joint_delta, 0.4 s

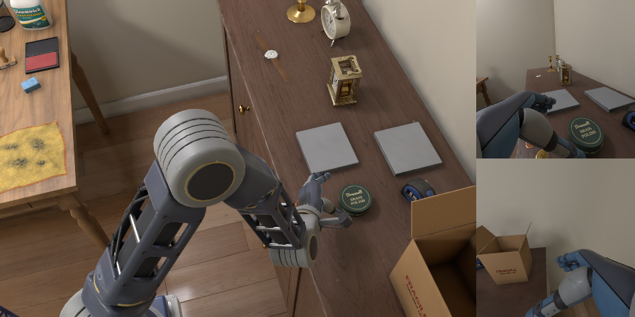R joints 9 -15 -9 142 79 28 -37, 563 -127 271, 30 68 -67, 88 -47 -9, 81, tips 13 -10 103, 18 89 104, 3 90 105, -11 90 102. L joints 27 34 21 132 52 -59 34, 679 318 86, 73 13 -67, 8 -99 -10, 81, tips 13 10 103, 18 -89 104, 3 -89 105, -11 -90 102. Torso joints 515. Camera 410 -114 987, 8 54 -84, 97 -24 -6

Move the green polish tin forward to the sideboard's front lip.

R500500500500499500501500 L486578489420492493488500
